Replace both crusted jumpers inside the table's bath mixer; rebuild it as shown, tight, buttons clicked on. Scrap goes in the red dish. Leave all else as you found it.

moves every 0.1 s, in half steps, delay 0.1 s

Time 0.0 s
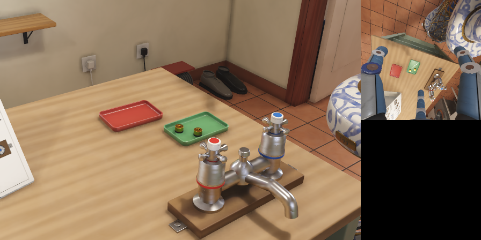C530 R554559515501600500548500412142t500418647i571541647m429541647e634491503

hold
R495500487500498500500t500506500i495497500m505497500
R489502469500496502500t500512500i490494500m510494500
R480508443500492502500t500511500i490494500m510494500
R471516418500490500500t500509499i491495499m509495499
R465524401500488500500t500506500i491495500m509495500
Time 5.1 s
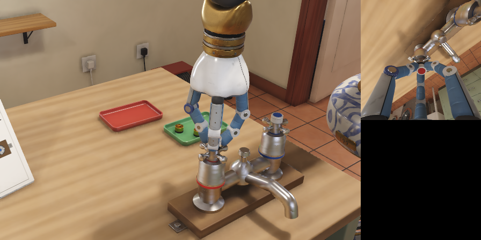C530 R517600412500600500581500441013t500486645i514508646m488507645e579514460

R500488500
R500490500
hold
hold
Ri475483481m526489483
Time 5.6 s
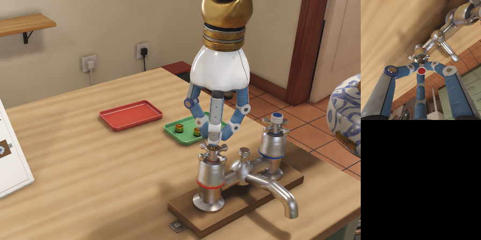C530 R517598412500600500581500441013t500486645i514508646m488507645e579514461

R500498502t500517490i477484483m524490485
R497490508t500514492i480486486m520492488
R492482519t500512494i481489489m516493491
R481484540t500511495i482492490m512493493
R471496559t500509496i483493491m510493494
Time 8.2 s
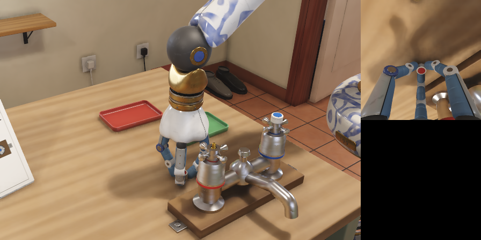C530 R506635435500600500581500441018t500484647i516509646m486509647e566525464

Rt500498500i502501500m498502500
R500496500t500494500i505503500m495503500
R500482500500498500500t500491500i507504500m493504500
R502462500t500493500i505503500
R506436501t500497500i502501500m497501500
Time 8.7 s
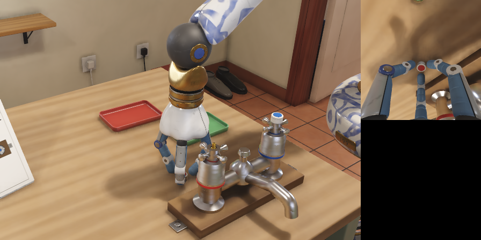C530 R506631435500600500582500442033t500475646i522513646m480512646e567523465

R514416502500502500500
R526406501
R540406501i499500500
R554414502
R566420502500502498500
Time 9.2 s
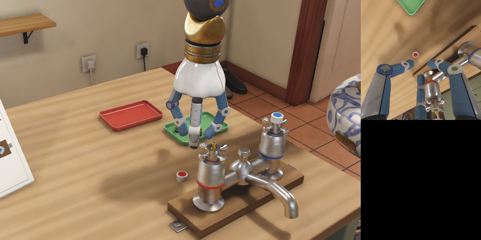C530 R514608435499600500581501442034t500475647i521513646m479512646e579510470

R578430503
R586440504500502498500
R592452502
R594462503
R588474502500502498500
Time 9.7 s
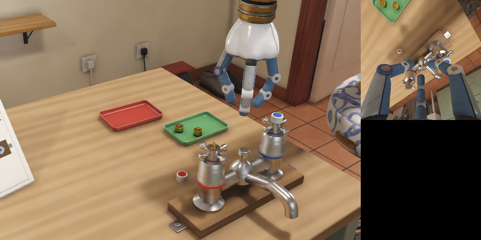C530 R536594436499600499580500440033t500475647i521513646m479512646e598497478

R576488503
R552506502
R526516501
R508514499
hold
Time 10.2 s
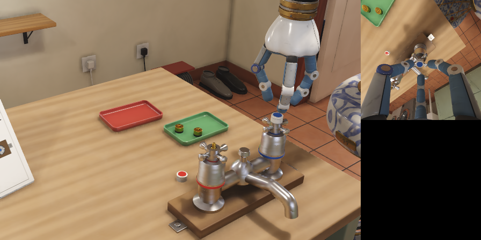C530 R548594437500600499580500440033t500475647i521513646m479512646e605494481

R502502500
hold
hold
hold
R496516500
R494532497t500503500i498499500m502499500
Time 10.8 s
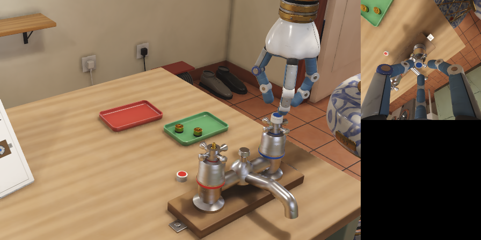C530 R548596437500600500580500440033t500475647i521513646m479512646e605494481

R494536497t500505500i496498500m504498500
R496528498t500505500i496498500
R496516500500500500500t500505500i496497500m504498500
Rt500505500i496497500m504497500
R500500500500498500500t500505500i496497500m504497500
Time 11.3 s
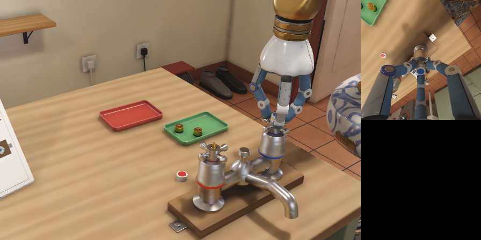C530 R547602436500600500580500440021t500482647i516510646m484510647e601496479

Rt500505500i496498500m504497500
Rt500500499i496498500m500500499
Rt500502499i499499499m503499499
R500500500500498500500t500510495i489493494m513493493
Rt500517492i482489488m521488488
Rt500517492i481489488m521488488
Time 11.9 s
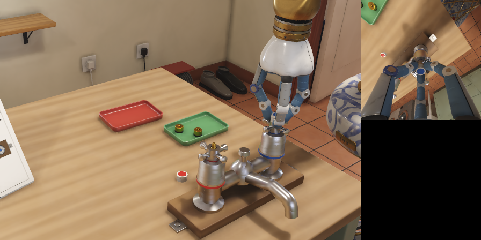C530 R547602436500600500581500441014t500485646i513508646m486508646e601496479

hold
Rm519488488
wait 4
R502498502
hold
Rt500516491i481488487m521488487
Rt500519490i478486485m524487485
Rt500521488i476485482m526486482
R502496502t500522487i475484481m527485480
R502492502m527484481
R502488500
R500484500
R500488500t500516491i482488488m520488487
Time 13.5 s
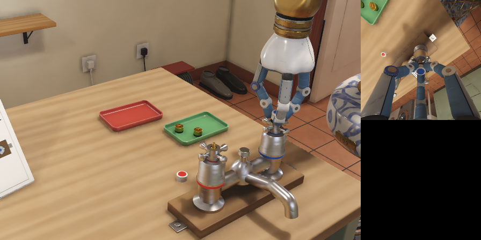C530 R547600436500600500581500441014t500486646i512508646m486508646e602496479

R500486500t500515492i483489489m519489488
R500490500
hold
hold
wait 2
R500484504t500513494i485490491m515490491
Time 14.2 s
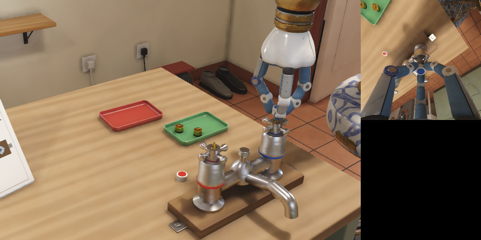C530 R547598436500600500581500441014t500485646i513507646m486508646e603495480

R495472509t500511495i488491493m513491493
R483474528t500510496i490492494m511492494
R469490547t500509496i491494495m510494495
R459522562t500509496m509494495
R459554564502500500500t500508496i492495496m509495496
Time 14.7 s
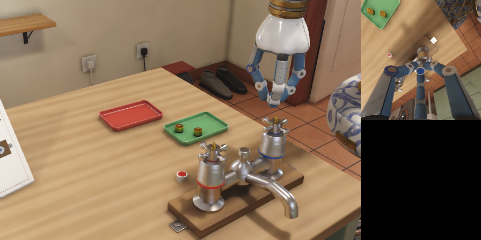C530 R542594443500600499581499441015t500484647i513507646m486508646e602495483

R463576556
R471588545t500509496i491494495m510494495e454520483
R478596536t500510495i490493494m511493494e450524478
R485598524i489493494
R490594517
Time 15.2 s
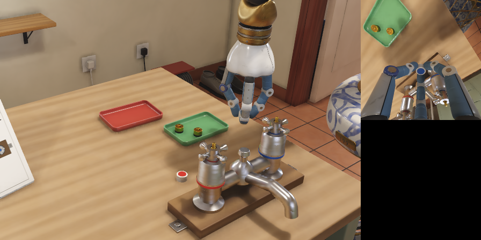C530 R534616455501600500581499441015t500485647i513507646m486508647e589501478

R495584509t500509496
R498564504
R500546500
R502526500
R502514500t500508496i492495495m509494495
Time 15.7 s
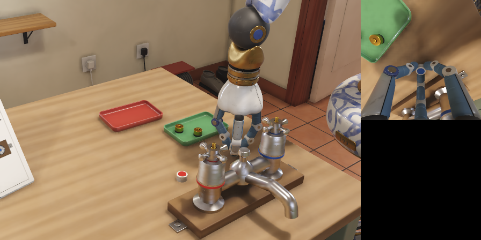C530 R533634457501600500581500441015t500485647i513507646m486508647e580507475

Rt500506497i493495496m507495496
Rt500507497
Rt500508497i491494496m508494496
Rt500509496i490494495m509493495
Rt500507497i492495496m508495496
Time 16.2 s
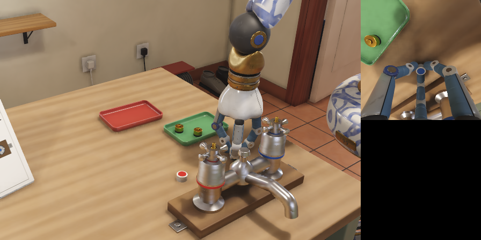C530 R534634457500600500581500441015t500485646i514507646m486508646e580507475

Rt500502499i497498499m503498499
R500500500t500499500i501500500m499500500
R500498500500498500500t500498500i501501500m499501500
Rt500498500i502501500m498501500
R500498498t500498500i502501500m498501500
R500496498t500495500i505503500m495503500
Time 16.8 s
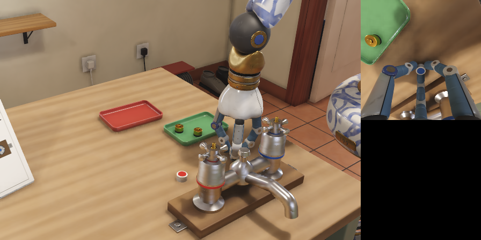C530 R534634457500600500581500442020t500482647i515508647m484509647e580507475

R500482500t500494500i505503500
R498462496t500498500i502501500m499501500
R494440481t500496500i504503500m496502500
R486426462m497502500
R482422446
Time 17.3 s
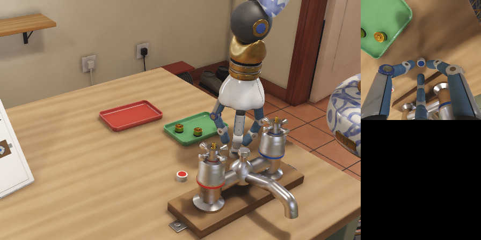C530 R533625455500600500581500442032t500476647i521512646m479512647e586503476

R479424435t500498500
R476428429t500499500
R474432425
R471436422498502500500
R471442418
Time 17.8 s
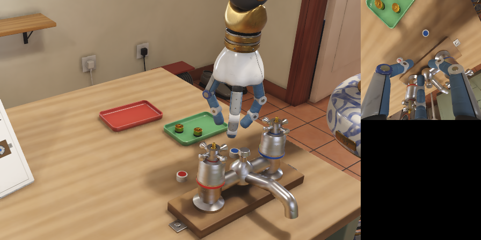C530 R527606437500600501581500442037t500474647i523513647m477513647e588503472

R472448414e483526458
R470454412
R470472414500502500500
R473496422
R482528446
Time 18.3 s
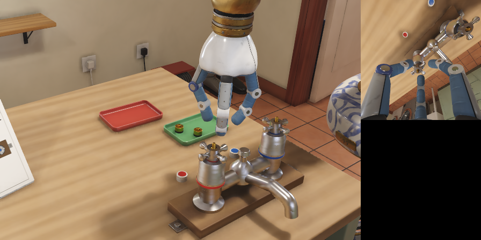C530 R519595415500600501580500440037t500474647i523513647m477513647e581513461

R491552471
R495552491
R498538498
R500520500
R500508500
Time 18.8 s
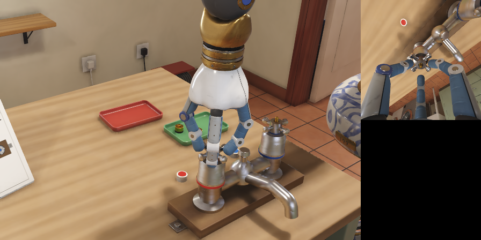C530 R517605409500600500580500440037t500474647i523513647m477513647e578517457

hold
R500500502
hold
hold
hold
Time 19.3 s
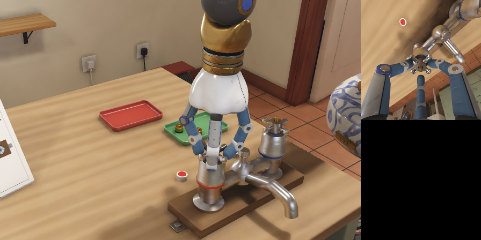C530 R517606410500600500580500440037t500474647i523513647m477513647e578517457

Rt500505500i496497500m505497500
hold
R500500500500498500500t500505500i496497500
Rt500505500i496498500m505497500
Rt500505500i496498500m505497500
R500498500500498500500t500501500i499500500m505497500
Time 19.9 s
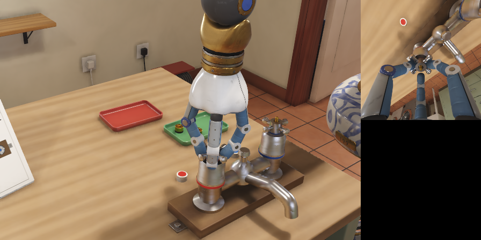C530 R517606410500600500581500441023t500480647i518511647m484509647e578517457

Rm505497500
R500500500t500499499m505497499
R500500500500498500500m505497499
Rm505497500
hold
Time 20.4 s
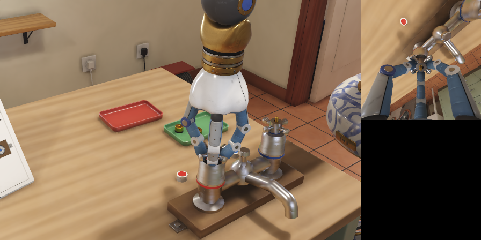C530 R517606410500600500582500442019t500479647i518511647m491505646e578517457

Rm504498500
R500500500500498500500i498499499m501499499
Rt500504498i494496497m505497497
Rt500508497i490494495m508495494
R500498500500498500500t500507497i492494496m507496495
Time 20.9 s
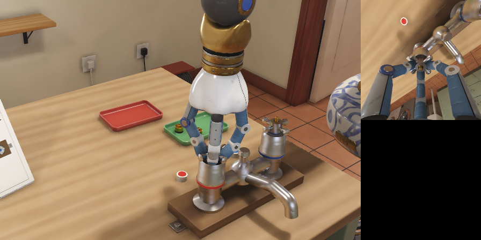C530 R517606410500600500582500443014t500480646i516510646m495503645e578517457

hold
Rm505497497
hold
Rt500506498
R500496500
R500484500
R500466502
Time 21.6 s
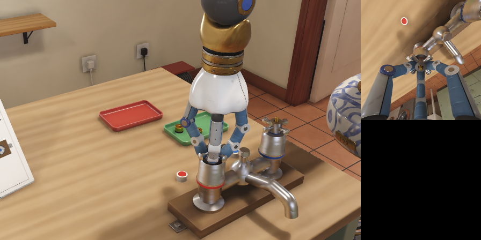C530 R517605410500600500583500444013t500480646i516510646m495503645e578517458

R497446506
R492438515
R477462540
R462496566500502500500t500507497i492494496m506497497
R451528581t500508496i491493495m507496496
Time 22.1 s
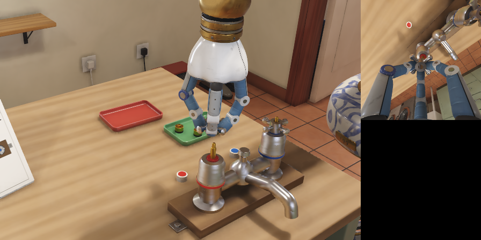C530 R514594415500600500583500444013t500480646i516510646m495503645e578514463

R448546585500502500500t500509496i490492495m508496495
R450556583
R453562581500502500500e468518518
R453564579
R455568577
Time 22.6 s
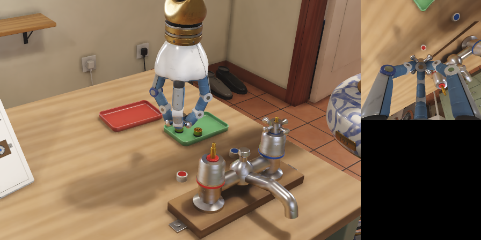C530 R501608436501600500582499442013t500481646i516510646m496503645e569518469

R455570577502502502500
R457570574
R460566566500502500500
R465564558500502500500
R475556539
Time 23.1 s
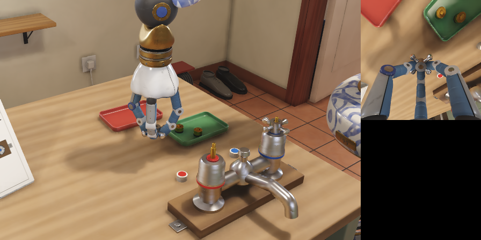C530 R490626455501600500581499441013t500481646i516510646m496503645e559528475

R490544519m507495496
R497528506
R500514502
R500506500
hold
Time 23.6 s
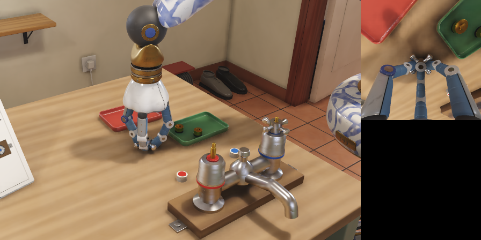C530 R487635459500600500581500441013t500481646i516510646m495502645e556532476

hold
Rt500506497i492494496m505497497
Rt500502499i497498499m502499499
R500500500500498500500t500499500i501500500m499500500
R500496500t500499500i501501500m499501500
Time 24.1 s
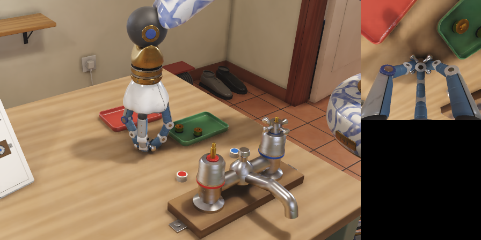C530 R487635459500600500581500441014t500480646i516510646m495503646e556532476

R500482500t500498500i502501500m498501500
R504462500t500498500i502501500m498501500
R517440494t500495500i505502500m493504500
R536424486t500493500i506503500m487508501
R555422474t500496500i504502500m486508501
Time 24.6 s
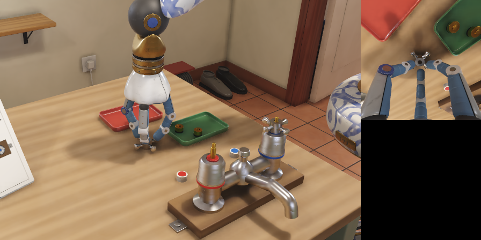C530 R490626458500600500581500442024t500475646i520512646m490505645e561524477

R568426469500498500500t500499500m489506501
R574434466
R580440465500498498500m497502500
R583444463e569448494
R585446463e569454496
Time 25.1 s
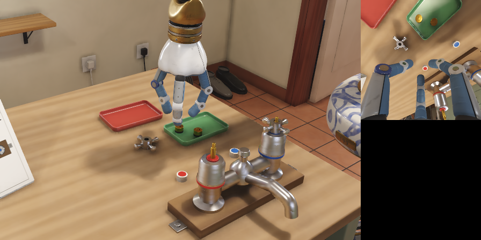C530 R508608450499600500582501443037t500473646i523514646m477513646e579507476

R587450462500498498500e568458502
R589456460
R591460458
R593466458500498498500
R591482460
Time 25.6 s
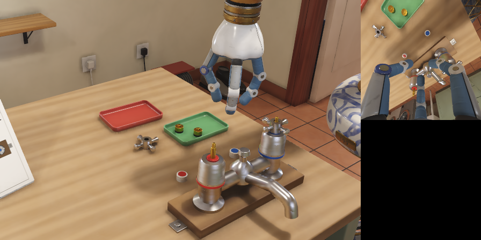C530 R531596440499600500582501443038t500473646i523514646m477513646e597498478

R585502463
R559530475
R530552485
R511552493
R502538498
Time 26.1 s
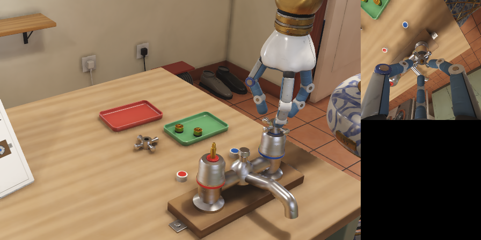C530 R547602433499600500583501444038t500473646i523514646m477513646e600497477

R502520500
R500508502
hold
hold
hold
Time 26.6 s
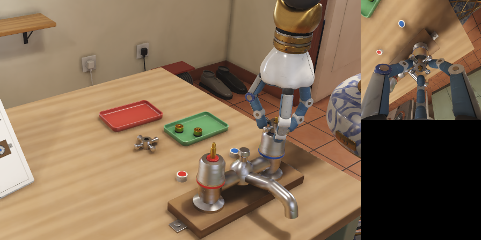C530 R547606433500600500583500444038t500473646i523514646m477513646e599497476

Rt500504500i496497500m504498500
R500500500500498500500
Rt500504500m504498500
R498500500t500504500i496498500m504498500
R498500500500498500500t500504500i496498500m504498500
Rt500504500i496498500m504498500
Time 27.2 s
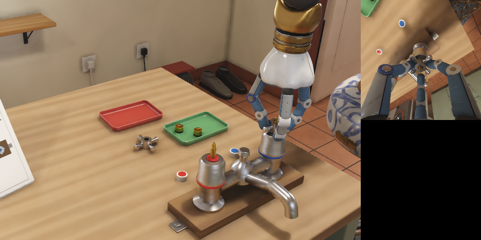C530 R547606433500600500583500445027t500479646i519511646m482511647e599497476

Rt500499500i501500500m504497500
R500498500500498500500i501500500m504497500
Rm504497500
R500500500m504498500
Rm505498500
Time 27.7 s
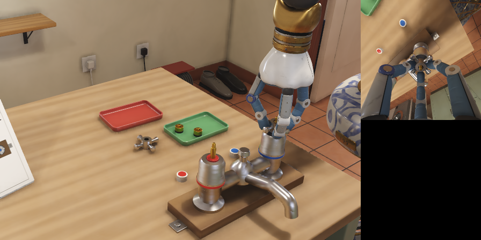C530 R547606433500600500584500446022t500478646i518511647m488507647e599497476

R500500500500498500500m505498500
Rm505497500
R500500500500498500500m505497500
Ri499499499m501499499
Rt500504499i494496498m505497497
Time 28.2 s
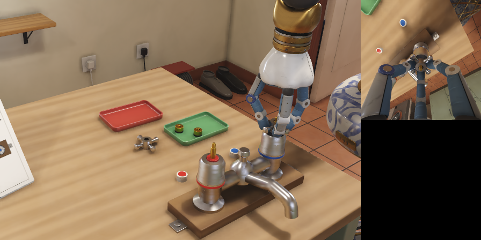C530 R547606433500600500585500447018t500478646i518511647m494504647e599497476

Rt500508497i489494495m508495494
Rt500509496i488493494m510494493
hold
Rt500508497i490493495
R500496500m508495495
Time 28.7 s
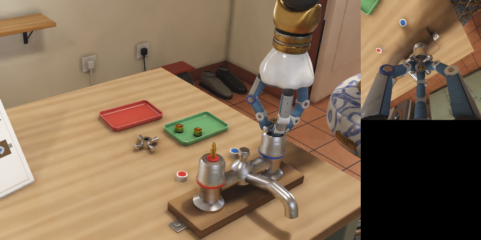C530 R547606433500600500585500447013t500480646i516510646m496503645e599497476

R500484500
R500468500
R498450502
R489444507
R466468516
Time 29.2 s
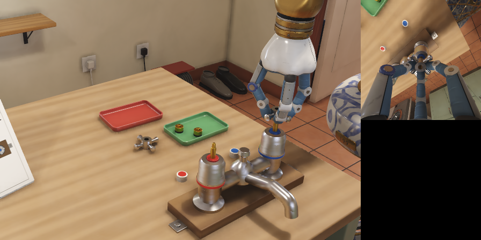C530 R546597433500600500585500447013t500480646i515510646m496502645e602496479

R443502528500502498500
R426536532500504498500
R426556534500506500500
R430570532500506502500
R434576531500506502500
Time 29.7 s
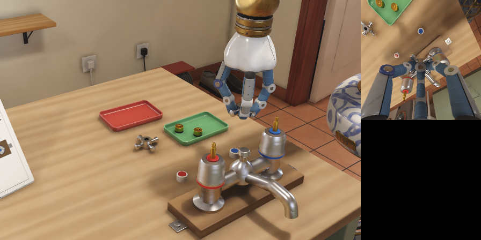C530 R529606441501600500583499444013t500480646i515510646m496502645e589501476

R441582527
R449586524500504502500
R464586518500504502500e450544480
R474580513500504502500
R487564505i491492495
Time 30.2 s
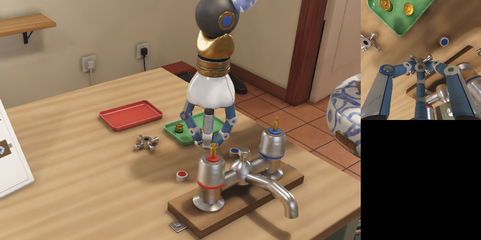C530 R517628447501600500581499441013t500480646i515510646m496502645e574513471

R496546502500502502500
R502526500
R502514500
hold
Rt500509496m507496496
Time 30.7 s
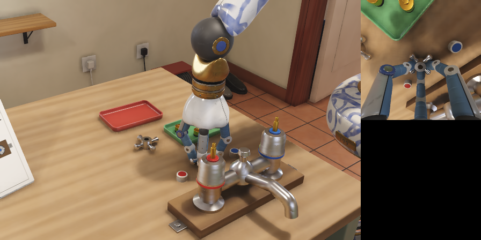C530 R516635447500600500581500441013t500480646i516509646m496502645e571516470

hold
hold
R500500500t500504498i495496498m504498498
R500500500500498500500t500499500i500499500m500500499
Ri501500500m499500500
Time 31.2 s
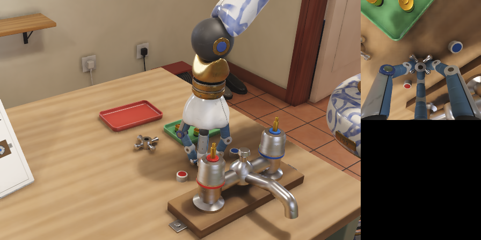C530 R516635447500600500581500441014t500479646i516509646m495503645e571516470

R500496500t500499500i502501500m499501500
R500480500t500498500i502501500m498501500
R500456498t500501500i500500499m500500499
R501426492t500495500i504502500m494503500
R502406484t500489500i510506500m484509501
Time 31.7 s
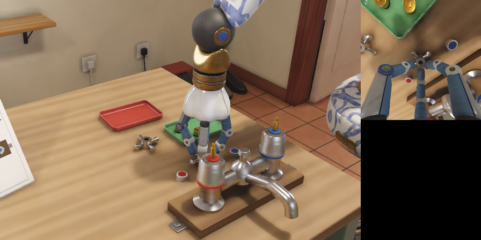C530 R516626446500600500581500441018t500477646i518511646m493504645e575512472

R502396468t500483501i515508501m476514502
R501398454t500488500m479512501
R501406438500502500500t500495500i506503500
R503414424t500501500
R504430410500502498500
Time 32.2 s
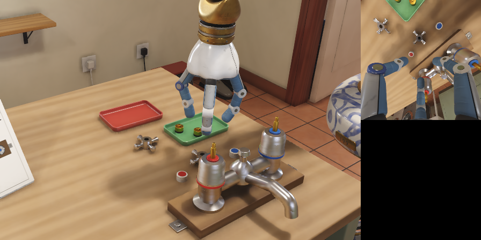C530 R517601433499600500581500441057t500462647i532518646m469518646e582507471

R503452402500502498500t500501500
R502498410
R502540426
R501572452e482536460
R501582478e485528470
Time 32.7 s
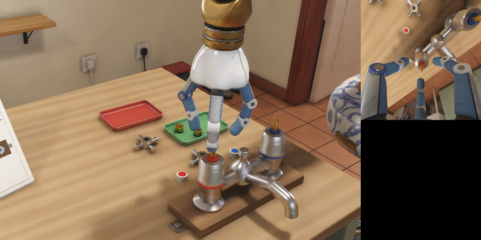C530 R517603413500600501580500440057t500463647i532518646m468518646e579515460

R498570496
R500548500
R500524500
hold
hold
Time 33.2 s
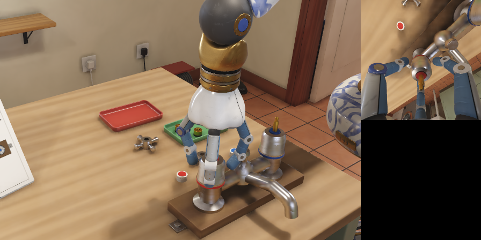C530 R517614412500600500580500440057t500463647i532518646m468518646e577518457

R500500500500502500500
hold
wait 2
Rt500505500i496498500m504498500
R500500500500498500500
Rt500505500
